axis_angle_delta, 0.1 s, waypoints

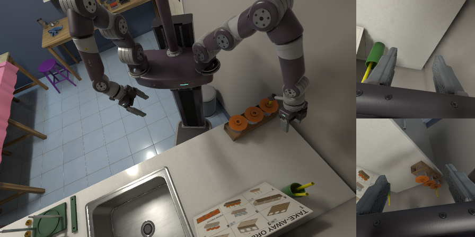R 288 -117 347, -5 53 -85, -100 -8 1, 94. L 336 561 267, 18 25 -95, -62 78 9, 60. Base. Camera 723 231 998, -48 -22 -85, -12 98 -18

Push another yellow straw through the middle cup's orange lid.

right position: 0.1 0.0 -0.1; rotation: 0.60 0.46 -0.65 0.8
left position: 9.5 1.0 -0.4; rotation: -0.34 -0.40 0.85 3.8
base: 0.0 0.0 0.0
